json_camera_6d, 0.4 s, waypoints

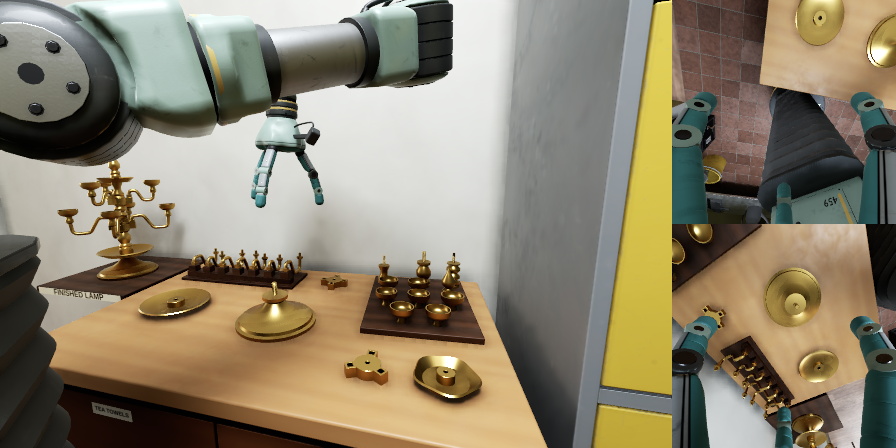R -113 -53 630, -6 98 16, -95 -1 -31, 142, tips 0 -82 147, 71 41 147, -71 41 147. L -485 -132 473, 2 98 17, 90 -9 42, 142, tips 0 82 147, 71 -41 147, -71 -41 147. Base. Camera 1198, -2 -98 -18
{"right": {"position": [-0.113, -0.053, 0.630], "rotation": [0.302, 0.173, -0.937, -0.951, -0.009, -0.308], "gripper": 0.142, "thumb": [0.000, -0.082, 0.147], "index": [0.071, 0.041, 0.147], "middle": [-0.071, 0.041, 0.147]}, "left": {"position": [-0.485, -0.132, 0.473], "rotation": [-0.429, -0.149, 0.891, 0.903, -0.093, 0.420], "gripper": 0.142, "thumb": [0.000, 0.082, 0.147], "index": [0.071, -0.041, 0.147], "middle": [-0.071, -0.041, 0.147]}, "base": [0.000, 0.000, 0.000]}

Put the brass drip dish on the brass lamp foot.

{"right": {"position": [-0.110, -0.009, 0.636], "rotation": [0.173, 0.152, -0.973, -0.967, -0.159, -0.197], "gripper": 0.142, "thumb": [0.000, -0.082, 0.147], "index": [0.071, 0.041, 0.147], "middle": [-0.071, 0.041, 0.147]}, "left": {"position": [-0.485, -0.132, 0.473], "rotation": [-0.429, -0.149, 0.891, 0.903, -0.094, 0.419], "gripper": 0.142, "thumb": [0.000, 0.082, 0.147], "index": [0.071, -0.041, 0.147], "middle": [-0.071, -0.041, 0.147]}, "base": [0.000, 0.000, 0.000]}
